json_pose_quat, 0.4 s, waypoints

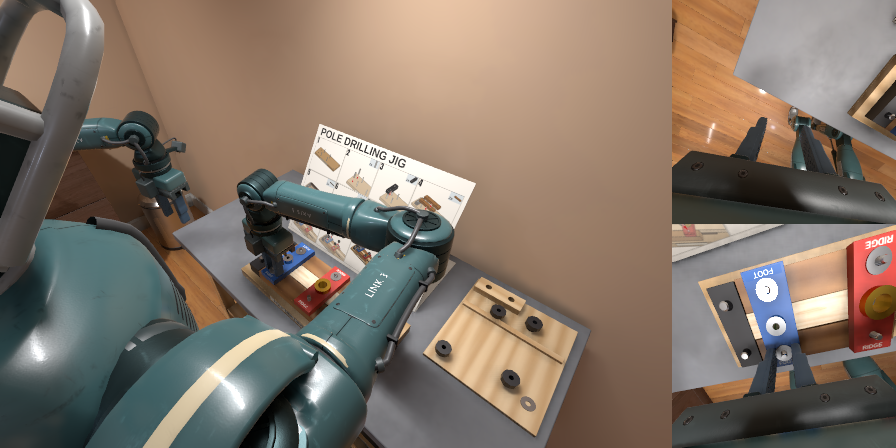R 381 42 77, -1 2 -100, -26 -96 -1, 21. L 364 305 142, -1 0 -100, 1 -100 0, 47. Base. Camera 35 -318 618, 65 37 -66, 48 -88 -2
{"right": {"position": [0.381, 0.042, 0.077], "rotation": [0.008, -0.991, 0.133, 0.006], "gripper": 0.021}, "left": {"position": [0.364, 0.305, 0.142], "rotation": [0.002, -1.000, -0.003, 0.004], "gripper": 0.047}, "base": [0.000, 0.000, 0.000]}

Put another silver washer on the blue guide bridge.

{"right": {"rotation": [0.009, -0.991, 0.133, 0.006], "gripper": 0.037}}
